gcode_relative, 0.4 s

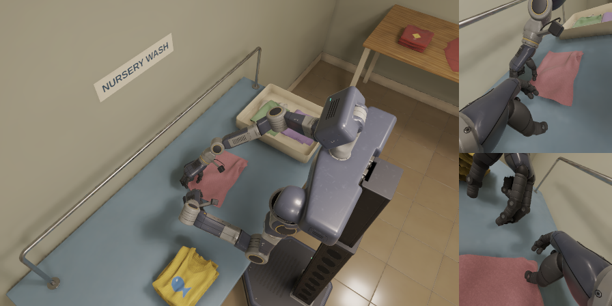R 588 88 854, 8 15 -99, 44 88 17, 46, tips 15 16 125, 23 77 126, 6 78 125, -10 41 66, -21 39 59. L 469 169 893, -10 -27 -96, -76 64 -10, 62, tips 15 -8 124, 24 -85 126, 6 -85 125, -10 -40 66, -21 -39 59. Base. Camera -16 730 2218, 32 -52 -79, -83 -55 3

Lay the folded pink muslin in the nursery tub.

T1 G91 G1 X-4.2 Y-5.3 Z6.8 A-5.2 B2.5 C12.2 S46.7
T2 G91 G1 X0.0 Y0.0 Z0.0 A0.0 B0.0 C0.0 S62.0
